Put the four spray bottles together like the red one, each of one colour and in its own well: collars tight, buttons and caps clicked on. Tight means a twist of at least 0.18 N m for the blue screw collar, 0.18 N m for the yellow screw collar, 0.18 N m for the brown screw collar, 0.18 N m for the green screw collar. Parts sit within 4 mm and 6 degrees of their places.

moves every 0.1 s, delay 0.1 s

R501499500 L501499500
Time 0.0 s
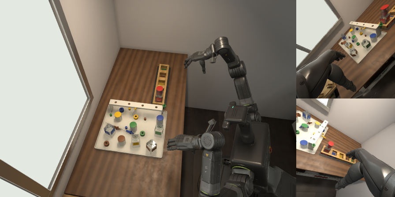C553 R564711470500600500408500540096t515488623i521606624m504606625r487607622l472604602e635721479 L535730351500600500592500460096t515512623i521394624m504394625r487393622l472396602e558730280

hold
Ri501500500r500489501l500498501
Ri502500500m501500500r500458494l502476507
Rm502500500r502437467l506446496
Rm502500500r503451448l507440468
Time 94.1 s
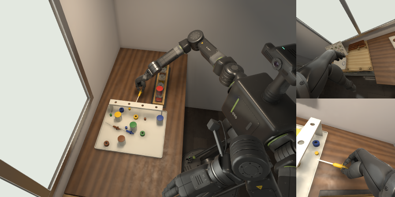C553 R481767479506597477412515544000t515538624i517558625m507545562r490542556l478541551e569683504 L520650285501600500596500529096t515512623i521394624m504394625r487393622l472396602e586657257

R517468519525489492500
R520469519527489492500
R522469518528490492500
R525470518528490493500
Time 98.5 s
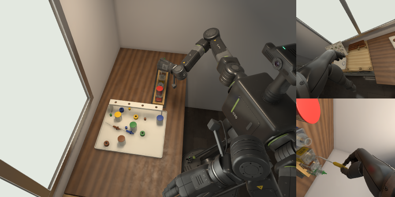C553 R518731503509544589401494513000t517537624i517558625m507545562r490543556l478541551e591684509 L520650285500600500596500529096t515512623i521394624m504394625r487393622l472396602e586657257

hold
hold
hold
R501499499501500499500
R501500500501500497500
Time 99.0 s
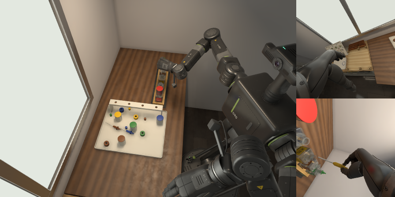C553 R518730503509544589401494513000t517537624i517558625m507545562r490543556l478541551e591684509 L520650285500600500596500529096t515512623i521394624m504394625r487393622l472396602e586657257

R500502500501500496500
R500503500501500496500
R500503499501500496500
R500504499
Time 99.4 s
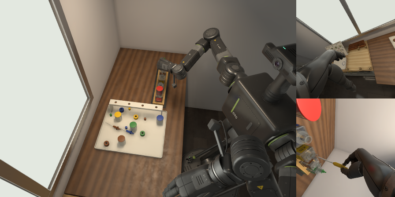C553 R518731504512542590401500513000t517537624i517558625m507545562r490543556l478541551e590684509 L520650285500600500596500529096t515512623i521394624m504394625r487393622l472396602e586657257

R500504499
R501504499
R501504499
R500505499
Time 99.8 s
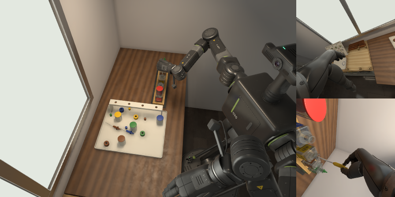C553 R519733504512542590401501513000t517537624i517558625m507545562r490543556l478541551e589684509 L520650285500600500596500529096t515512623i521394624m504394625r487393622l472396602e586657257

R500505499
R500504499
R500504499
R500504499
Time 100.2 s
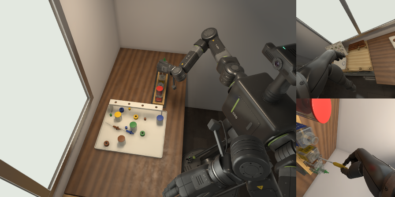C553 R518735504512542590401501513000t517537624i517558625m507545562r490543556l478541551e588684509 L520650285500600500596500529096t515512623i521394624m504394625r487393622l472396602e586657257

R500504499
R501504499
R501504499
R500504499
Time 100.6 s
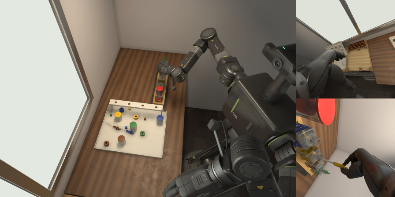C553 R518738504512542590401501513000t517537624i517558625m507545562r490543556l478541551e586683509 L520650285500600500596500529096t515512623i521394624m504394625r487393622l472396602e586657257

R500502499
hold
hold
R500504499
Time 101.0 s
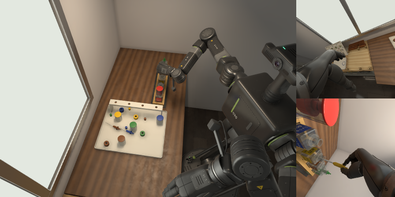C553 R518739504512542590401501513000t517537624i517558625m507545562r490543556l478541551e586683509 L520650285500600500596500529096t515512623i521394624m504394625r487393622l472396602e586657257

R500509499
R500514498
R500518498
R500518499
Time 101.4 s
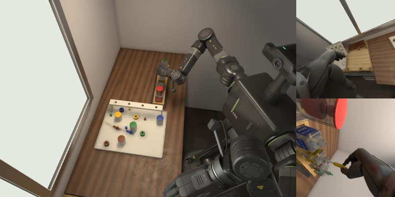C553 R518745504512542590401501513000t517537624i517558625m507545562r490543556l478541551e582683508 L520650285500600500596500529096t515512623i521394624m504394625r487393622l472396602e586657257

R500516499
R500514499
R500513499
R501513499
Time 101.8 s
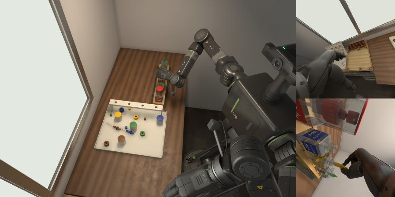C553 R518751504512542590401501513000t517537624i517558625m507545562r490543556l478541551e577684507 L520650285500600500596500529096t515512623i521394624m504394625r487393622l472396602e586657257

R501513499
R500511499
R500509499
R500506499t500517494i502483493
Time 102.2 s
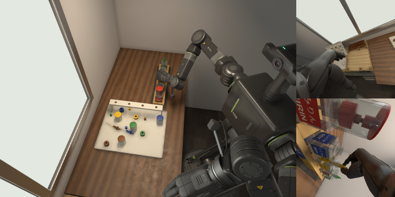C553 R518756504512542590401501513000t517537624i517558625m507545562r490543556l478541551e573685505 L520650285500600500596500529096t515512623i521394624m504394625r487393622l472396602e586657257

R501504499
hold
hold
hold
Rt502513496i502487495
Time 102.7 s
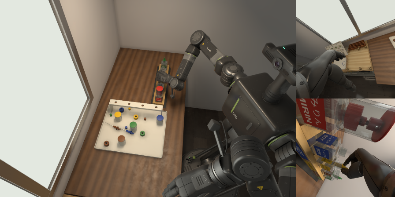C553 R518758503512542590401501513000t515537624i516558625m507545562r490543556l478541551e572685505 L520650284500600500596500529096t515512623i521394624m504394625r487393622l472396602e586657257

R500500500500500499500t501504499i501496499
Rt500499500i500501500
R500500500500500500500t500499500i500501500
Rt500498500i500502500
Ri500502500
R501499499t500493500i499506500m500500502r500499501l500499501
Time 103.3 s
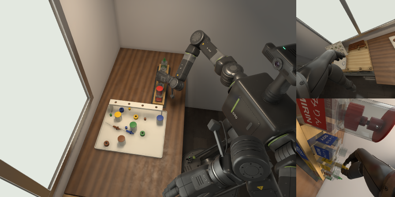C553 R518758504512542590401501513003t514535625i516560625m507545562r490543556l478541551e572685505 L520650284500600500596500529096t515512623i521394624m504394625r487393622l472396602e586657257

R501498499t500496500i499504500r500498503l501498502
R499493498t500493500i499509500m500497504r500497503l501498503
R495485496499499500500t501495500i500508500m500499504r500499505l501499504
R488476490498496501500i500503500m500499508
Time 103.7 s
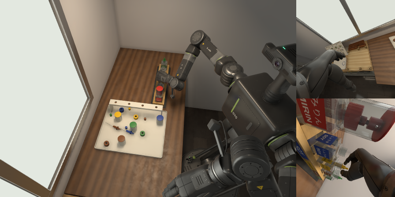C553 R518756503512542590401501513012t514528625i515568625m507543566r490540559l479539554e574684506 L520650285500600500596500529096t515512623i521394624m504394625r487393622l472396602e586657257

R481469484496494501500i500498500l500500502
R472470476495491500500m500500502r500500502l500500502
R465475470494489500500m499500502r500500502
R461483464493487500500r500500502l500500502
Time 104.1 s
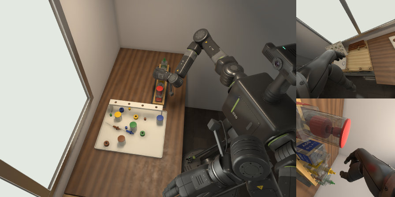C553 R508745496503548588400501503015t515526625i515568625m507543571r490540563l478539557e574684506 L520650285500600500596500529096t515512623i521394624m504394625r487393622l472396602e586657257

R460490463492486500500r500500502
R460495462491485500500m500501501r500500502l501500502
R462498462491485499500m500501501
R464500460492485499500
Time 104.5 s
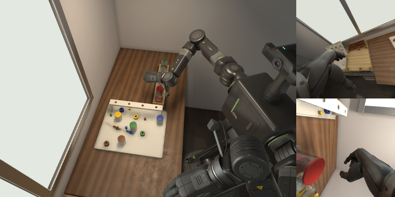C553 R491742480486558581402501483015t515526625i515568625m506543573r490540566l479539559e565683502 L520650284500600500596500529096t515512623i521394624m504394625r487393622l472396602e586657257

R464502459492485498500
R464504459491485498500
R466506459491484497500
R468507457491484497500
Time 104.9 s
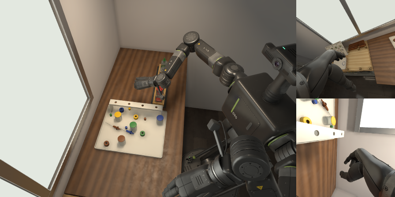C553 R475744463472567569408501462015t515526625i515568625m506544574r490540566l479539560e555684497 L520650284500600500596500529096t515512623i521394624m504394625r487393622l472396602e586657257

R470508457491484496500
R470510455492484496500
R472512456492484495500e474498479
R475514455492484495500e474498477
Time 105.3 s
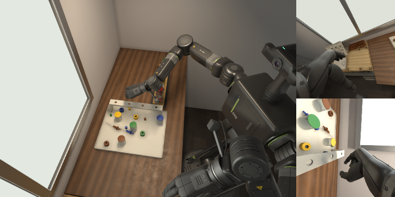C553 R461749444463576553419501442015t515526625i515568625m506544574r490540566l479539560e544684489 L520650284500600500596500529096t515512623i521394624m504394625r487393622l472396602e586657257

R476514455492484495500e475502475
R479518455493484494500
R481522456494485494500
R484530458495486494500
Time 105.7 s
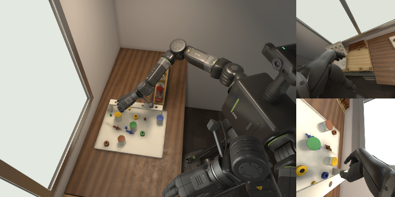C553 R451756424460584536434501425015t515526625i515568625m506544574r490540566l479539560e534685477 L520650284500600500596500529096t515512623i521394624m504394625r487393622l472396602e586657256

R487533463495487494500
R491535472496490496500
R494532480497493497500
R498526490
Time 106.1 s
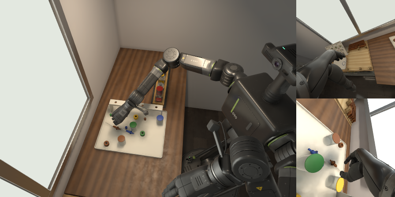C553 R446771409462589524447500415015t515526625i515568625m506544574r490540566l479539560e526690464 L520650284501600500596500529096t515512623i521394624m504394625r487393622l472396602e586657256

R500516496499498500500
R501508499
hold
hold
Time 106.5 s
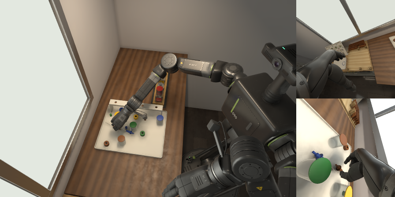C553 R445777407462590522449500414015t515526625i515568625m506544574r490540566l479539560e525693462 L520650284500600500596500529096t515512623i521394624m504394625r487393622l472396602e586657256

hold
hold
R502499501
R502499502
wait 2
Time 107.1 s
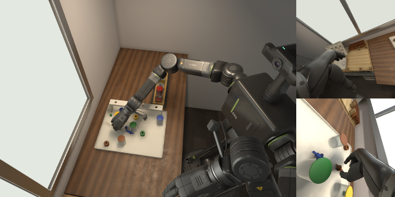C553 R445777408462590522449500414015t515526625i515568625m506544574r490540566l479539560e525693462 L520650284501600500596500529096t515512623i521394624m504394625r487393622l472396602e586657256

hold
R502502500
R502506500500499500500
R502511500
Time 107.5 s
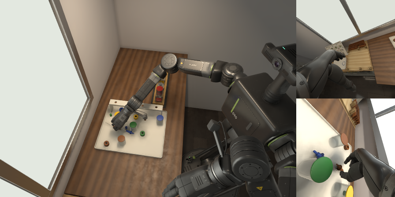C553 R445779408462590522450500414015t515526625i515568625m506544574r490540566l479539560e525694462 L520650284501600500596500529096t515512623i521394624m504394625r487393622l472396602e586657256

R501514500t500504500i500497500e497505492
R501512501t500506500i500495500e497505493
R501506500t500506500
R501502500500499500500t500505500i501495500
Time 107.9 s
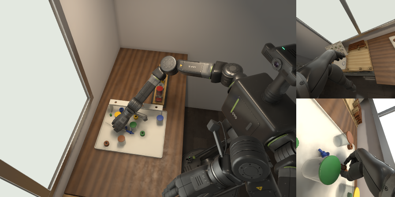C553 R445783408462590522450500413008t515531625i515564625m506544574r490540566l479539560e525696460 L520650284501600500596500529096t515512623i521394624m504394625r487393622l472396602e586657256

Rt500505500i501495500
Rt500505500i501495500
Rt499505500i500495500
R502499500500501500500i500499500
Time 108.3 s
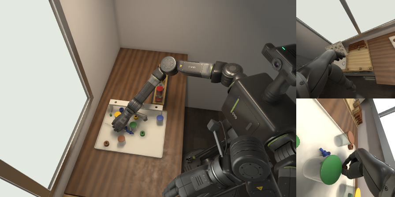C553 R445784408462590521451500413001t515535625i516560626m506544574r490540566l479539560e525696459 L520650284500600500596500529096t515512623i521394624m504394625r487393622l472396602e586657256

Rt501507498i501493498r500500499l500500499
R501499501t502513495i502487495m500500497r500500497l500500497
Rt503517493i503482493
Rm500500497r500500497l501500497
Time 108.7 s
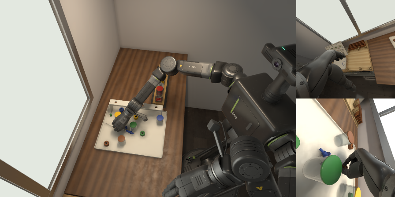C553 R445784408462590522450500413000t515537624i516559626m506544572r490540564l479539557e525696460 L520650284501600500596500529096t515512623i521394624m504394625r487393622l472396602e586657256

Rt502517494i503482493m500500497r500500497
Rm500500497r500500497l501501498
R501498499m500500497r500500497l500500498
hold
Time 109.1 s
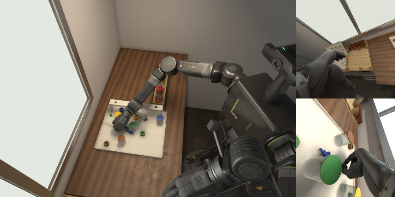C553 R445784408462590522450500413000t516538624i517559626m506544568r490540560l479540555e525696459 L520650284501600500596500529096t515512623i521394624m504394625r487393622l472396602e586657256

R502498499m500500497r500501497l500500498
hold
Rm500500497l500501498
R501499500
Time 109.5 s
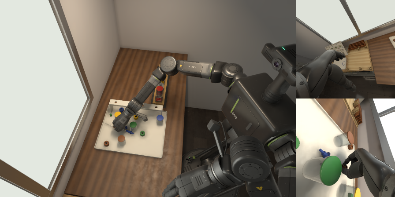C553 R445784408462590522450500413000t516538624i518559626m506544565r490541557l479540552e525696460 L520650284501600500596500529096t515512623i521394624m504394625r487393622l472396602e586657256

R501496500m500501498r500501499l500501499
R501489501
R501477503500501500500
R502465505499503499500r499501499l500501499
R503454508498506497500
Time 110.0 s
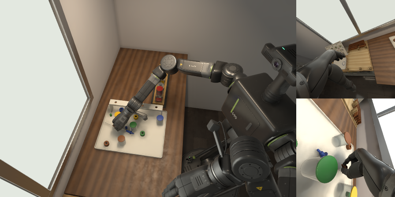C553 R445778408462590522449500414000t516538624i518559626m506545563r490542557l478541551e526691463 L520650284501600500596500529096t515512623i521394624m504394625r487393622l472396602e586657256

R505449513497509496500
R506449519496513495500
R508451526495517493500e514475523
R510456532493521492500
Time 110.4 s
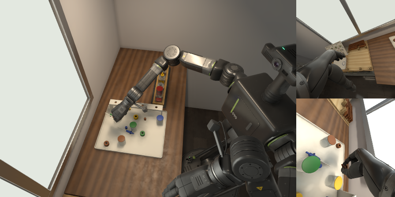C553 R447757415471593522437499423000t516538624i518559626m506545563r490542556l478542551e530681473 L520650284501600500596500529096t515512623i521394624m504394625r487393622l472396602e586657256

R511461536492524492500
R513467539490525492500
R514471539489526493500
R515477540489526494500t503516494r500501500
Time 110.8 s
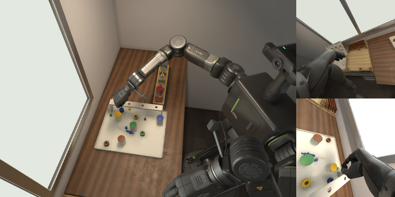C553 R453743430489598517415499448000t516538624i518559626m506545563r490542556l478542551e539676484 L520650284501600500596500529096t515512623i521394624m504394625r487393622l472396602e586657256

R516480540488527495500
R518484540488526496500
R519486539488526497500
R520489540487527498500
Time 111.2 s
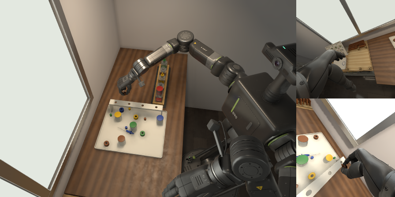C553 R460735446499600501401499484000t516538624i518559626m506545563r490543556l478542551e551677494 L520650284501600500596500529096t515512623i521394624m504394625r487393622l472396602e586657256

R521491538487526500500
R523493538487526502500
R524494537488526503500
R526495537488526503500
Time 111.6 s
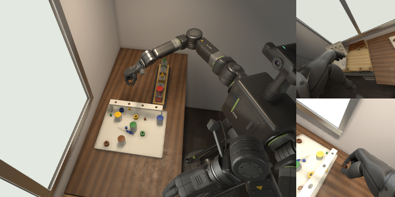C553 R468732462495598483403499523000t516538624i518559626m506545563r490543556l478542551e567680503 L520650285501600500596500529096t515512623i521394624m504394625r487393622l472396602e586657256

R527496537488526504500e542512513
R528497536489526506500e543515511
R529497535489526507500e542516508
R529497534490526508500e543514506
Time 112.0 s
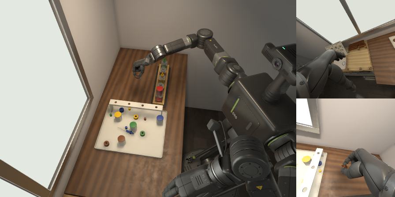C553 R479731477479593471418499557000t516538624i518559626m506545563r490543556l478542551e585686508 L520650285501600500596500529096t515512623i521394624m504394625r487393622l472396602e586657257

R530498533491526509500e543515503
R531499533492526510500e542516500
R532498533492527511500e541517497
R533499533493527511500e540517495
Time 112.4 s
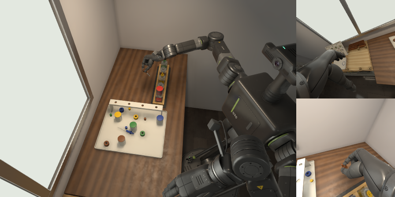C553 R490730492455585472445499584000t516538624i518559626m506545563r490543556l478542551e603693509 L520650285500600500596500529096t515512623i521394624m504394625r487393622l472396602e586657256

R532499531495526511500e537518493
R532499531497526512500e535519491
R532498530497526513500e532522488
R534500530498526513500
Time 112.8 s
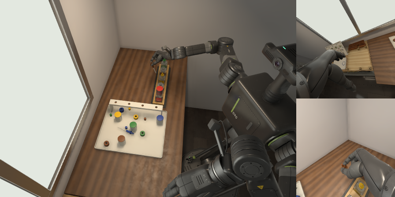C553 R503729506433573488481499598000t516538624i518559626m506545563r490543556l478542551e618701505 L520650285500600500596500529096t515512623i521394624m504394625r487393622l472396602e586657257

R534500529500526513500
R533500528501526512500
R530501524501524511500
R524501519502519509500
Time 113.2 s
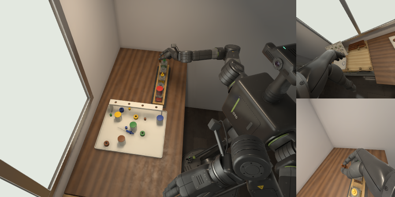C553 R517729520421560514518500598000t516538624i518559626m506545563r490543556l478542551e627709499 L521650285500600500596500529096t515512623i521394624m504394625r487393622l472396602e586657257

R516501512502512506500
R508500506501507503500
hold
hold
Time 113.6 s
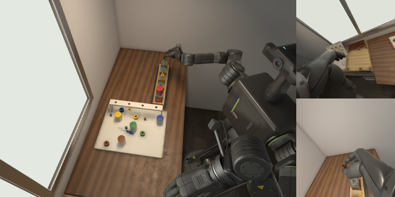C553 R523729525420553528534500594000t516538624i518559626m506545563r490543556l478542551e629712497 L521650285500600500596500529096t515512623i521394624m504394625r487393622l472396602e586657257

R499499499
hold
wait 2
R498500499
hold
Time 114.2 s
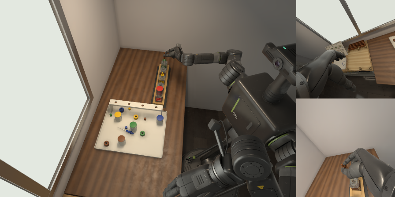C553 R523730525420553529534500594000t516538624i518559626m506545563r490543556l478542551e629712497 L521650285500600500596500529096t515512623i521394624m504394625r487393622l472396602e586657257

hold
Rt503516494i501481492
hold
hold
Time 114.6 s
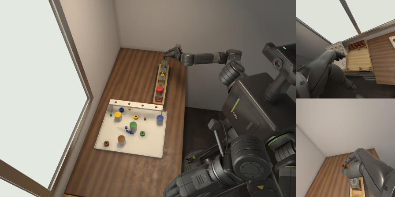C553 R522730525420553528534500594000t517537624i516558625m506545563r490543556l478542551e629712497 L521650285500600500596500529096t515512623i521394624m504394625r487393622l472396602e586657257

R499500498
R499502497500500501500
R500503497499500502500
R500504498499500502500
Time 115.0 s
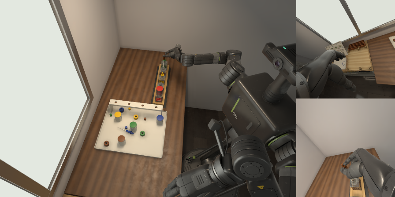C553 R522731525420552528534501594000t518537624i516558625m506545563r490543556l478542551e629713497 L521650285500600500596500529096t515512623i521394624m504394625r487393622l472396602e586657257

R500504498
R500505499t500516494
R500505499
R499504499
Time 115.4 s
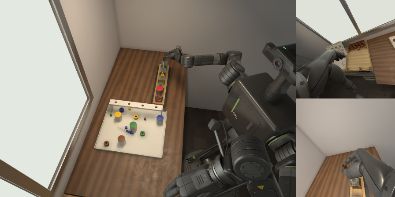C553 R523733525419552528534502594000t517537624i516558625m506545563r490543556l478542551e630714496 L521650285500600500596500529096t515512623i521394624m504394625r487393622l472396602e586657257

R499504499
R499505499
R499497499
hold
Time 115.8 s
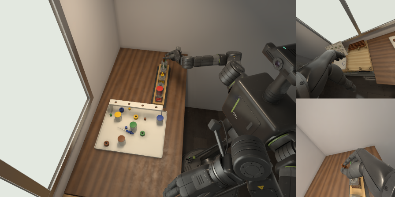C553 R522734525419552528534502594000t517537624i516558625m506545563r490543556l478542551e629714496 L521650285500600500596500529096t515512623i521394624m504394625r487393622l472396602e586657257

R500495499
hold
Rt499516494
hold
